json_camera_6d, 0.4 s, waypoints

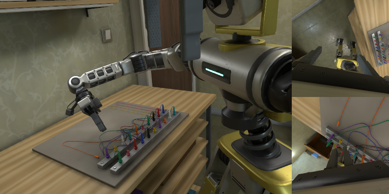R -168 119 864, 55 80 -22, 7 23 97, 17. L 31 -72 302, 9 93 36, -29 -32 90, 110. Base. Camera 1312, -10 -93 -36
{"right": {"position": [-0.168, 0.119, 0.864], "rotation": [-0.833, 0.549, -0.072, 0.065, 0.226, 0.972], "gripper": 0.017}, "left": {"position": [0.031, -0.072, 0.302], "rotation": [-0.951, 0.190, -0.243, -0.294, -0.318, 0.902], "gripper": 0.110}, "base": [0.000, 0.000, 0.000]}

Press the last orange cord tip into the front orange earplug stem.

{"right": {"position": [-0.205, 0.175, 0.846], "rotation": [-0.607, 0.565, 0.559, 0.502, -0.272, 0.821], "gripper": 0.017}, "left": {"position": [0.031, -0.072, 0.302], "rotation": [-0.951, 0.190, -0.243, -0.294, -0.318, 0.901], "gripper": 0.110}, "base": [0.000, 0.000, 0.000]}
